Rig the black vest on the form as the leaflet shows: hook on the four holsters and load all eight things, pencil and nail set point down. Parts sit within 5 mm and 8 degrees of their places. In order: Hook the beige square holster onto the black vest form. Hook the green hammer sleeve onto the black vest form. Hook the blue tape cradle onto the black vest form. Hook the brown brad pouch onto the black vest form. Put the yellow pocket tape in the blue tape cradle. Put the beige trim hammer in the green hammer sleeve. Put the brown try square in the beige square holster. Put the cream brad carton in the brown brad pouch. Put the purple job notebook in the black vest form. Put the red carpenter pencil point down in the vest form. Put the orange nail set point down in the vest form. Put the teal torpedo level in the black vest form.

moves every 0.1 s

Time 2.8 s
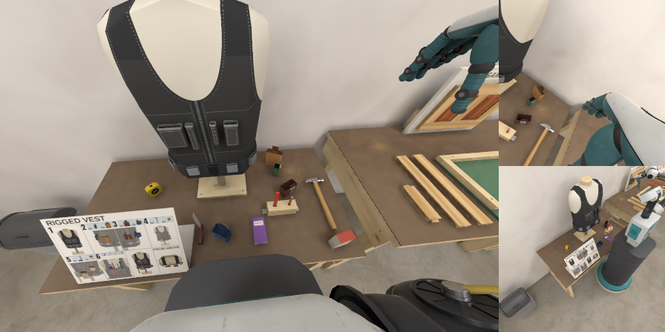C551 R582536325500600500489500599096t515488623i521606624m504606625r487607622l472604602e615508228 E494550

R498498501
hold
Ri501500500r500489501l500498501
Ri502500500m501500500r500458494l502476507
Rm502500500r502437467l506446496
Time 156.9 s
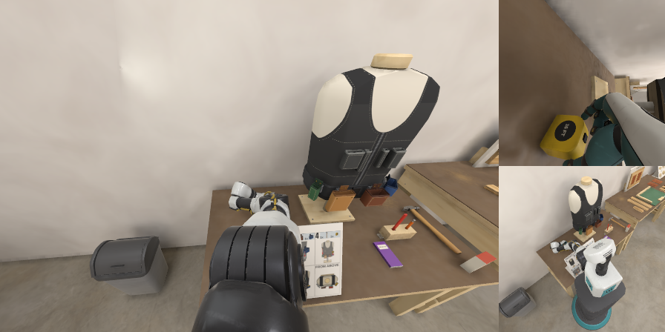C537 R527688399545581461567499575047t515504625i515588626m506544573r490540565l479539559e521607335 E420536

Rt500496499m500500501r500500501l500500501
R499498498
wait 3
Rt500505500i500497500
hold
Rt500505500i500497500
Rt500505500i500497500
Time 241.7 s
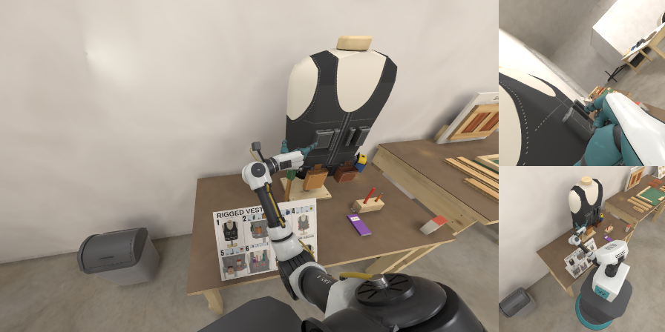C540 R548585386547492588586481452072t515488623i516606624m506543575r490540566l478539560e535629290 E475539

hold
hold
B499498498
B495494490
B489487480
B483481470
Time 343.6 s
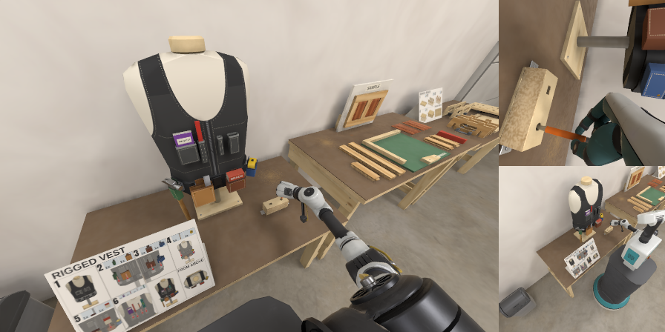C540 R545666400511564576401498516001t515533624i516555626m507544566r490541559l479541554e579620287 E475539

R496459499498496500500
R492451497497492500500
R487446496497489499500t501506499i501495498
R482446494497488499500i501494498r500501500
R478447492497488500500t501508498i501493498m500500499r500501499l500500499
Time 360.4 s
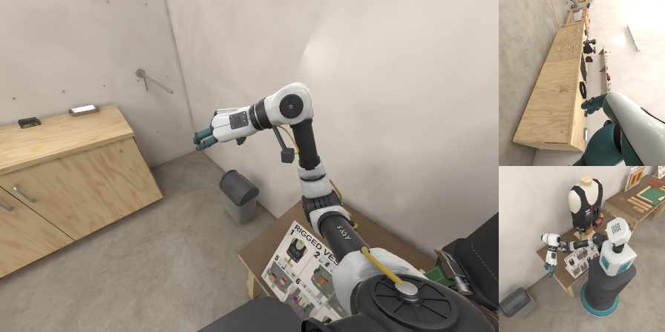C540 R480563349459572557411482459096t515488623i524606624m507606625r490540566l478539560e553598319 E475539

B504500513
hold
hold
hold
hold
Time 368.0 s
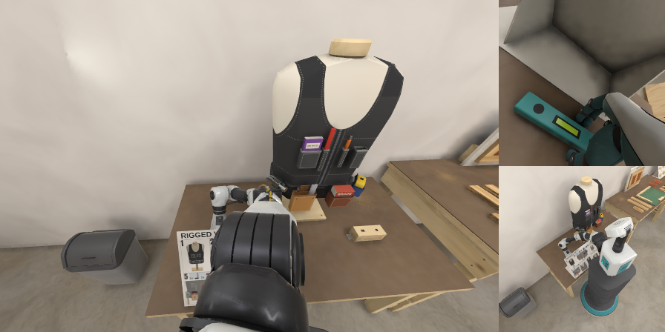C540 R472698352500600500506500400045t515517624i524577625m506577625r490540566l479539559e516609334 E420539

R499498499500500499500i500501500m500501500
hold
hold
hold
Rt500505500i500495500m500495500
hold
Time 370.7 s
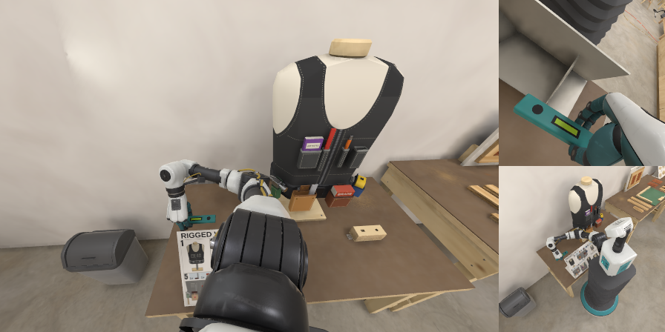C540 R437653347503597524508523403026t515526624i523567625m506567625r490542557l478541551e505600342 E420539

R466458485508501508500r500502499l500501500
R468456483508501510500
R471456481507501511500
R472455479507501513500
R474455478507502514500
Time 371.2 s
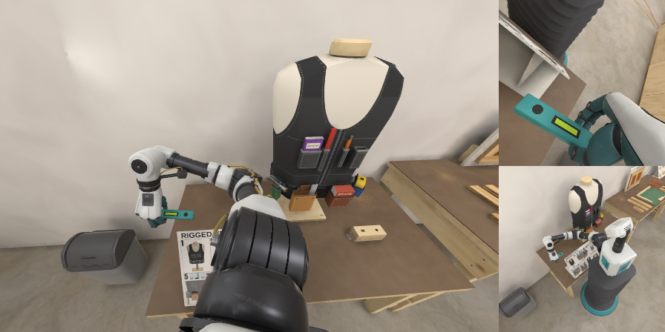C540 R421631339485592536500537407026t515526624i523567625m506567625r490543556l478542551e498598343 E420539

R476453478507502515500
R478453477506502515500
R480454477505501516500
R480453476504502517500
R481452476503502517500
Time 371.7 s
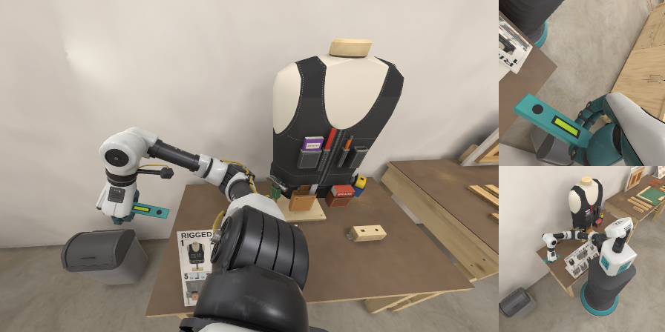C540 R409606327461580546484543411026t515526624i523567625m506567625r490543556l478542551e491595344 E420539

R482452475502503518500
R483453476502503518500
R484452475501503519500
R485453476500503519500
R486457478499503517500
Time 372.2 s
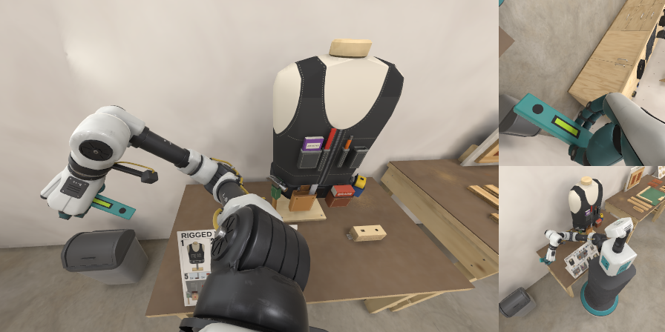C540 R399582316440563550466536413026t515526624i523567625m506567625r490543556l478542551e481593343 E420539

R489464482499502515500
R491470485499502513500
R494479489500501509500
R498489494
R500496497500500501500
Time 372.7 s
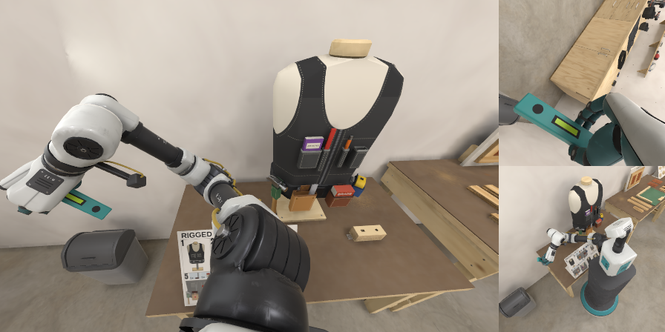C540 R396571311432554550459529414026t515526624i523567625m506567625r490543556l478542551e474592340 E420539

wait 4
R501499498
hold
R501498498
hold
hold
hold
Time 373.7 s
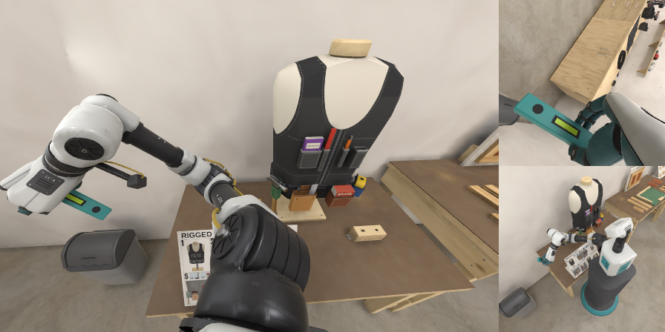C540 R396571311432554550459529414026t515526624i523567625m506567625r490543556l478542551e474592340 E420539

B499500497
B496501488
B491502476
B487503463
B483504452
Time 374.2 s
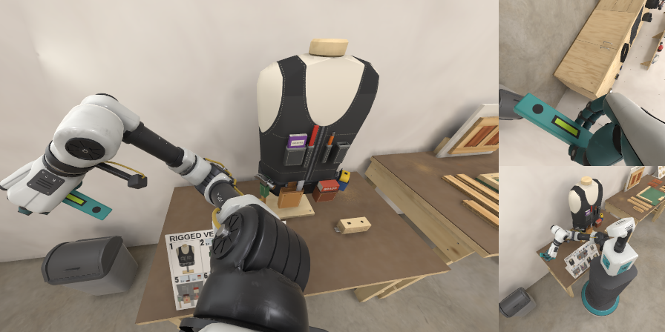C540 R397571310432554550459529414026t515526624i523567625m506567625r490543556l478542551e472592340 E420539

Rt501525492i499487496m500489496 B479505442
B476506434
B475506429
B474506426
B473507424
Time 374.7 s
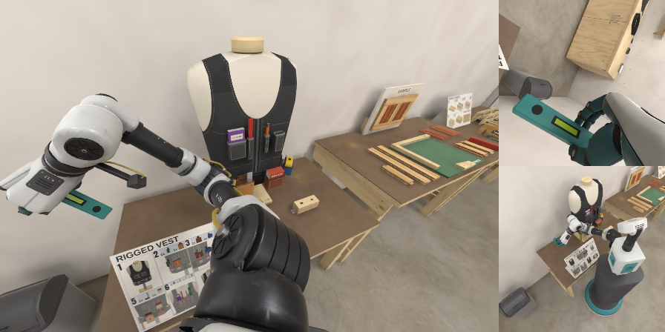C540 R396571310432554550459529414026t515526624i524567625m507567625r490543556l478542551e469592339 E420539

B474507426
B475507430
B477506437
B480505444
B484504454
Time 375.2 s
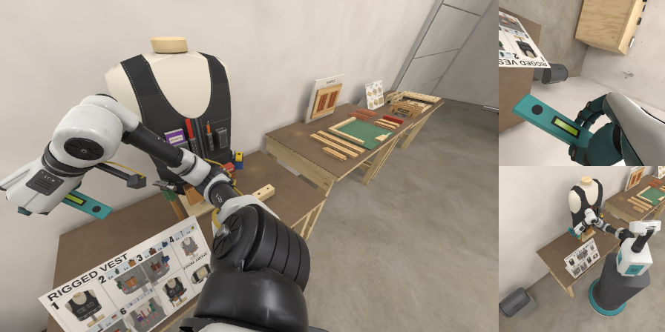C540 R396571310432554550459529414026t515526624i524567625m507567625r490543556l478542551e470592340 E420539

B488503465
B493501478
B497500489
B499499493
B500496485
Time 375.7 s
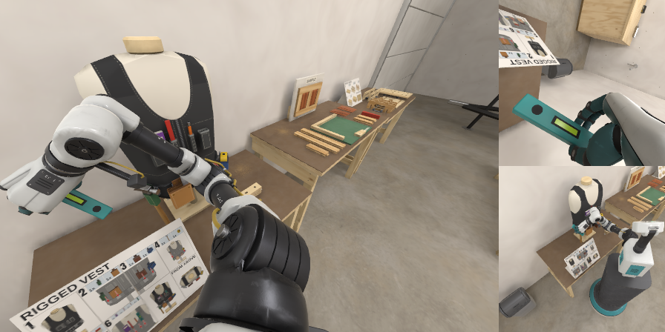C540 R396571311432554550459529414026t515526624i524567625m507567625r490543556l478542551e474592340 E420539

B499492472
B499489459
B498486448
B498483439
B498482433
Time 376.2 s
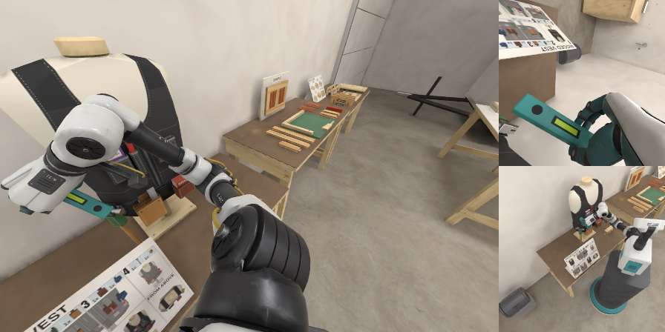C540 R396571311432554550459529414026t515526624i524567625m507567625r490543556l478542551e472592339 E420539

B497481428
B497480425
B497480425
B497481427
B497481430
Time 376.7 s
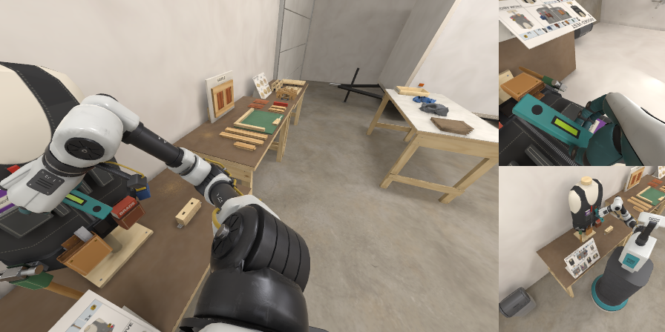C540 R396571310432554550459529414026t515526624i524567625m507567625r490543556l478542551e471592338 E420539

B498483437
B498485445
B499488456
Rt503525492 B499491467
B499495479
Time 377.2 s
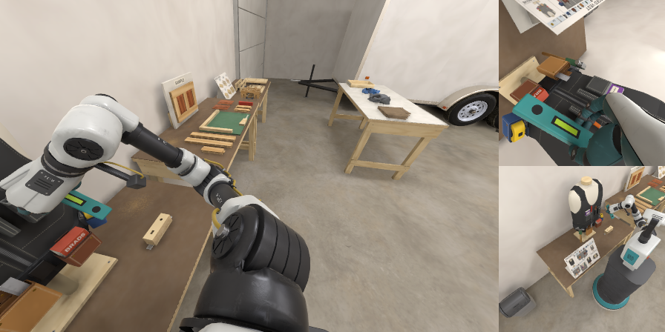C540 R396571310432554550459529413026t515526624i524567625m507567625r490543556l478542551e472592339 E420539

hold
hold
hold
hold
hold
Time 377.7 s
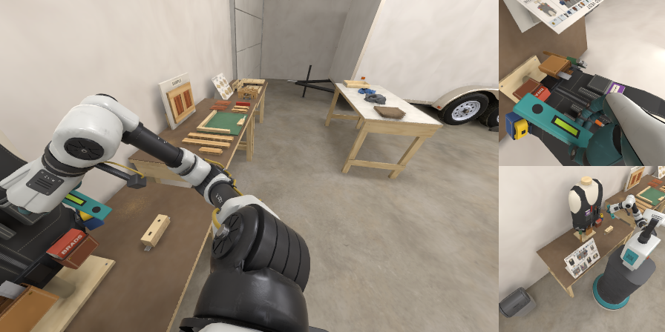C540 R396571311432554550459529414026t516526624i524567625m507567625r490543556l478542551e474592340 E420539

hold
hold
hold
hold
E507499
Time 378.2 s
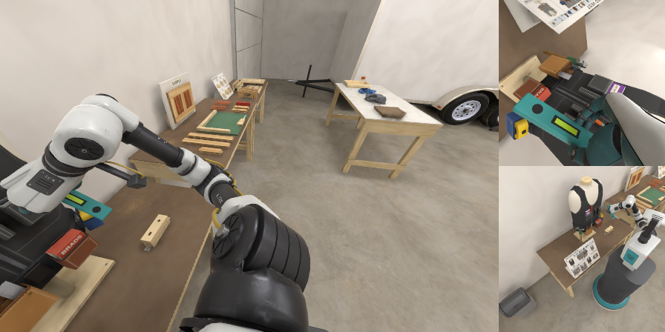C540 R396571311432554550459529414026t516526624i524567625m507567625r490543556l478542551e474592340 E420539

E527496
E557490
E590484
E619479
E639476
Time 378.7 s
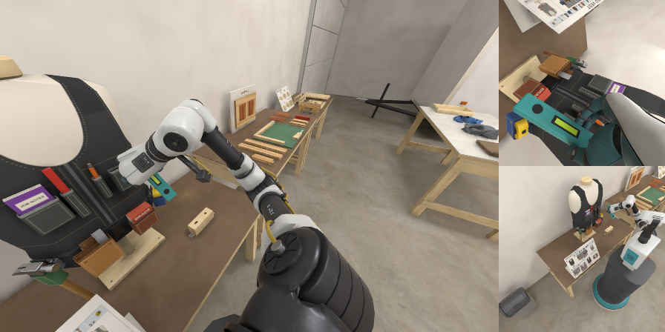C536 R438572345458554573428529437026t516526624i524567625m507567625r490543556l478542551e521594341 E444535

E648475
E646475
E631478
E605482
E572488
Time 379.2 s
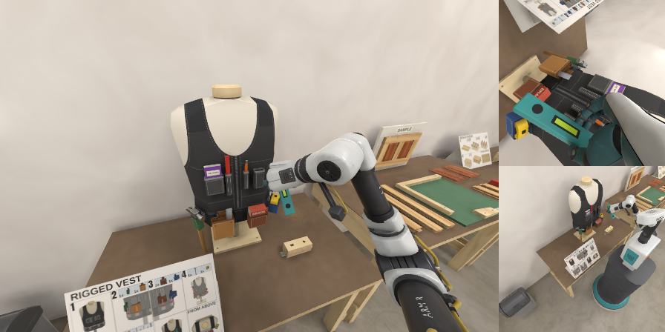C529 R531575358516554583404529500026t516526624i524567625m507567625r490543556l478542551e591596300 E485528

hold
hold
hold
hold
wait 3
R497492504503498501500
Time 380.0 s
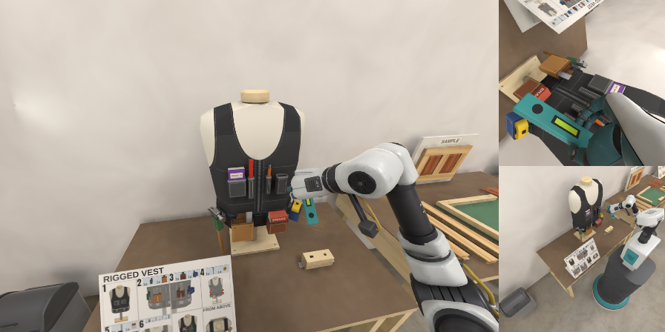C528 R543576354524554581405529509026t516526624i524567625m507567625r490543556l478542551e598597291 E490527

R494486510506495502500
R492480516509493504500
R490475520511492505500
R490473522512491506500
R489472523513490507500
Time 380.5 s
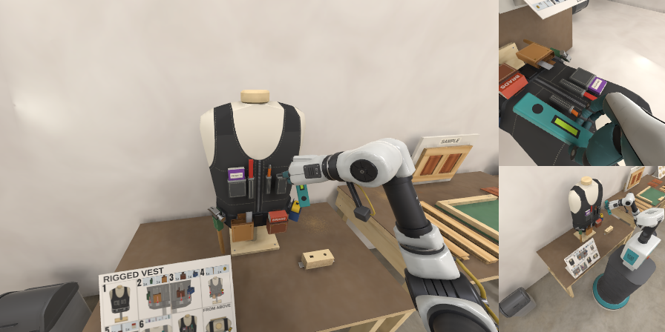C528 R539565364510542590402521501026t516526624i524567625m507567625r490543556l478542551e596596293 E490527

R489474523514490508500
R490475523515491508500
R491479522515492508500
R491482520514493509500
R492488517513494508500
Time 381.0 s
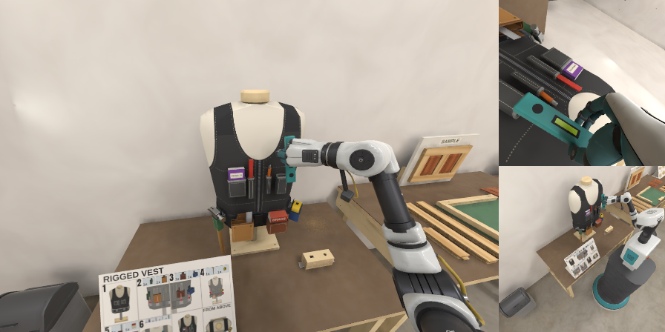C528 R533553376490518598401507489026t516526624i524567625m507567625r490543556l478542551e591599295 E490527

R494493514511495507500
R496498510509496505500
R497500506507498504500
R498500502
hold
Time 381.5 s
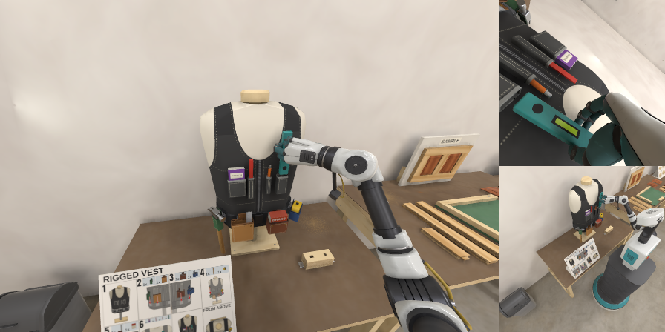C528 R531552382483503599401500483026t516526624i524567625m507567625r490543556l478542551e588604294 E490527

R498498498501500500500
hold
hold
R499498500
R499499502502500501500
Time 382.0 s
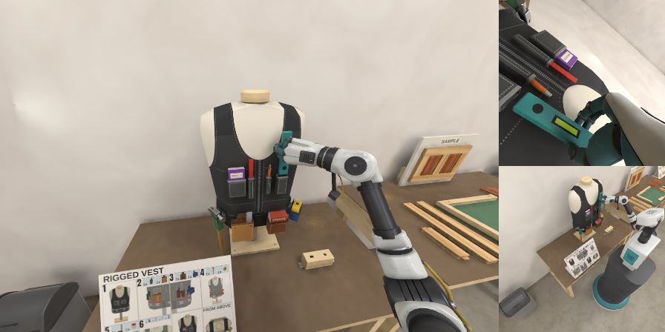C528 R531552382483502599401500483026t516526624i524567625m507567625r490543556l478542551e588604294 E490527

R499500503
R499502502502501501500
R498503501
R498503500500500501500
R498501499
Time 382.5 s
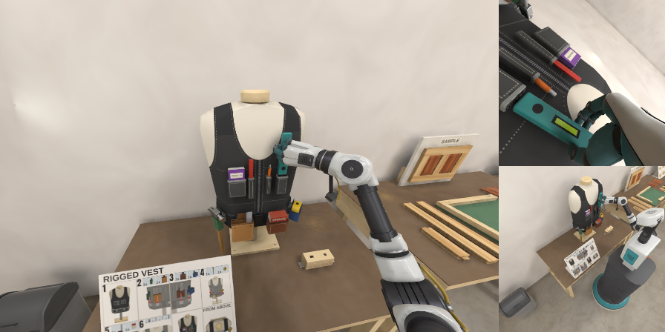C528 R531554384484500599401498484026t516526624i524567625m507567625r490543556l478542551e587606293 E490527

hold
R499499498
hold
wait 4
R499497498
hold
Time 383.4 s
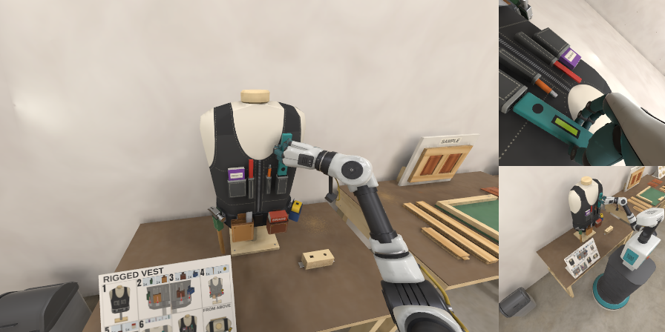C528 R531554384484500599401498484026t516526624i524567625m507567625r490543556l478542551e587607293 E490527

hold
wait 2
R499498498
R499499498501500499500
hold
R499500499
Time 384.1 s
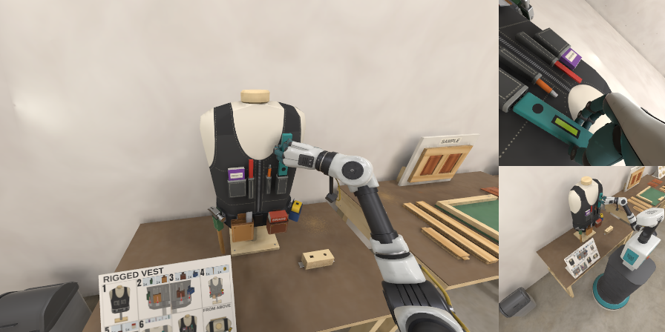C528 R532555383484499599401499484026t516526624i524567625m507567625r490543556l478542551e587607293 E490527

R499502499
R499504498
R499504498
R499503499
R499503499499500499500
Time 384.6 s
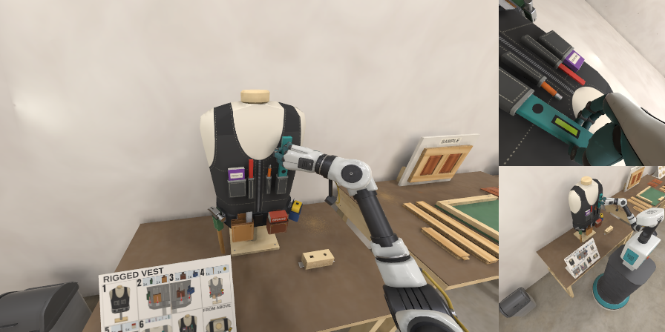C528 R532557384484500599401499484026t516526624i524567625m507567625r490543556l478542551e588608291 E490527

R498504499
R498504499499500500500
R498504500
R499503500499500500500
R499503499
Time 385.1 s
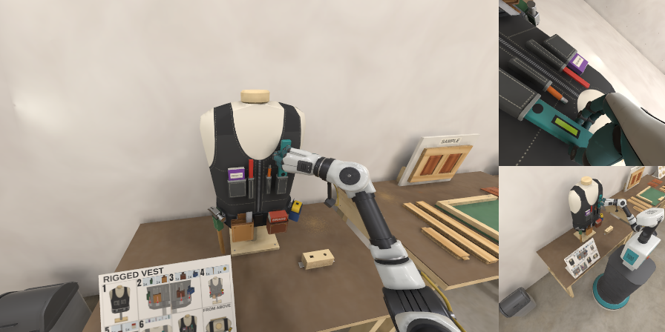C528 R532560384484502599401499484026t516526624i524567625m507567625r490543556l478542551e587609291 E490527

R499503499
R499504499499500499500
R499504499
R499504499
R499504499
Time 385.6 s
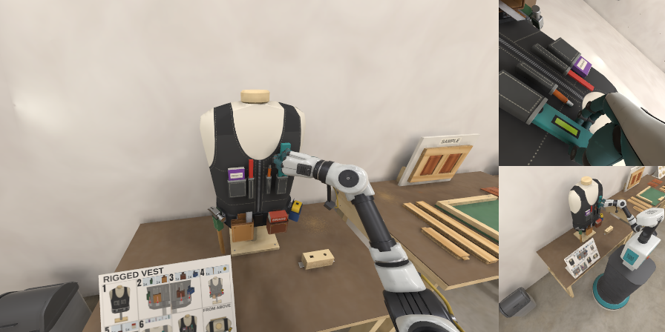C528 R532564384484503599401499484026t516526624i524567625m507567625r490543556l478542551e588610290 E490527

R498504499
R498503498
R499503498
R499504498
R499504499
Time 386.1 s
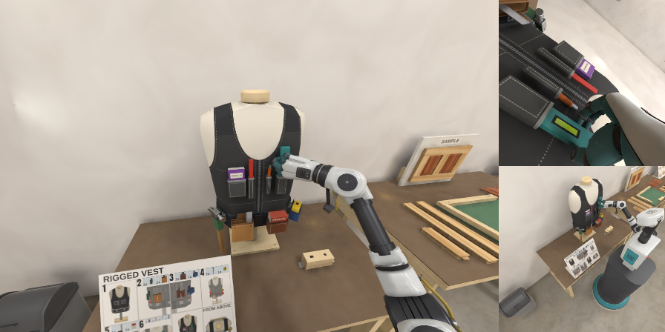C528 R532567384484503599401499484026t516526624i524567625m507567625r490543556l478542551e588611288 E490527

R499504499
R499504499
R498504498
R498504498
R499504498
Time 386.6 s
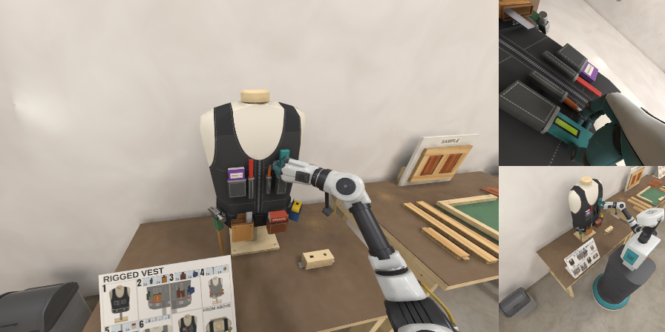C528 R532570384484503599401499484026t516526624i524567625m507567625r490543556l478542551e587613287 E490527

R499504499
R499503499
R499503499
R499504498
R498504498
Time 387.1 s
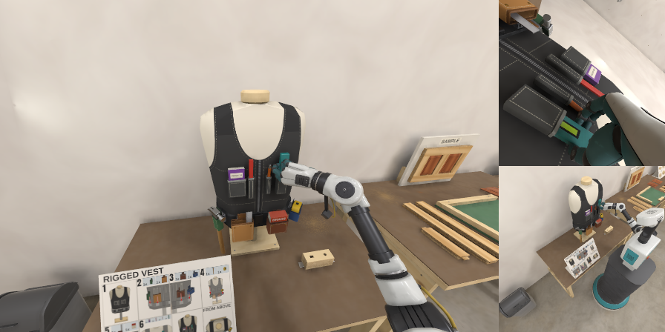C528 R532573384484503599401499484026t516526624i524567625m507567625r490543556l478542551e588614285 E490527

R498504498
R499503499
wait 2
Rt501519495i499490497m499492498
Rt500507498i500496499m500497499
Rt500499500i500501500m500501500
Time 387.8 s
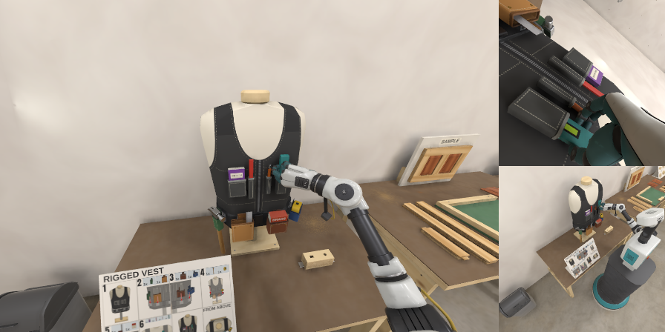C528 R532574384484503599401499484028t515525624i524567625m507568625r490543556l478542551e587615284 E490527

Rt500497500i500503500m500503500
Rt500495500i500505500m500505500
R499498498t500491500i500510500m500510500r500498503l501498503
R498498498t500493500i500507500m500507500r500499503l500499503
Rt500497500r500498506l500498505
